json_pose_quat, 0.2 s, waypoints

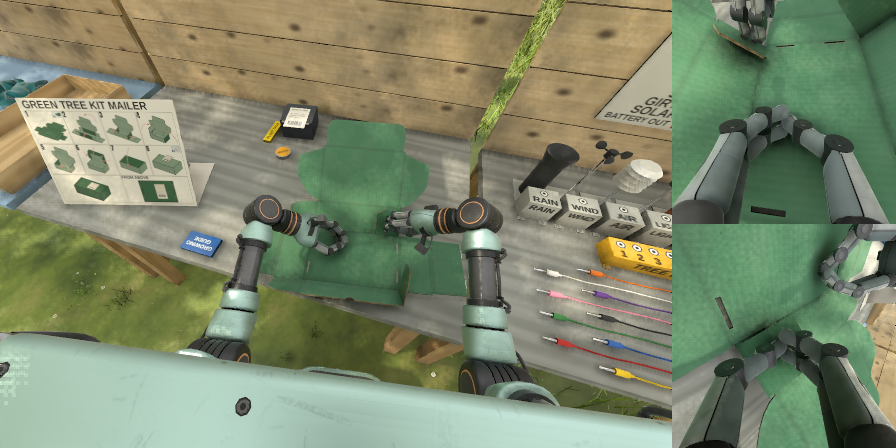R 534 -91 52, 28 67 -69, 1 72 70, 0, tips 0 -6 144, 12 3 146, -12 2 146. L 486 39 24, 14 -76 -64, -99 -4 -17, 0, tips 0 6 145, 12 -3 146, -12 -2 144. Base. Head 7 56. Camera 119 8 661, 55 7 -83, 12 -99 0
{"right": {"position": [0.534, -0.091, 0.052], "rotation": [0.129, 0.055, 0.917, 0.373], "gripper": 0.000, "thumb": [0.000, -0.006, 0.144], "index": [0.012, 0.003, 0.146], "middle": [-0.012, 0.002, 0.146]}, "left": {"position": [0.486, 0.039, 0.024], "rotation": [0.236, 0.626, -0.653, 0.355], "gripper": 0.000, "thumb": [0.000, 0.006, 0.145], "index": [0.012, -0.003, 0.146], "middle": [-0.012, -0.002, 0.144]}, "base": [0.000, 0.000, 0.000], "head": [0.120, 0.980]}

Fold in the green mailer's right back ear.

{"right": {"position": [0.543, -0.079, 0.038], "rotation": [0.128, 0.054, 0.918, 0.372], "gripper": 0.001, "thumb": [0.000, -0.004, 0.144], "index": [0.012, 0.001, 0.146], "middle": [-0.012, 0.001, 0.145]}, "left": {"position": [0.482, 0.040, 0.009], "rotation": [0.240, 0.631, -0.652, 0.344], "thumb": [0.000, 0.005, 0.144], "index": [0.012, -0.002, 0.145], "middle": [-0.012, -0.001, 0.146]}, "base": [0.000, 0.000, 0.001], "head": [0.118, 0.980]}
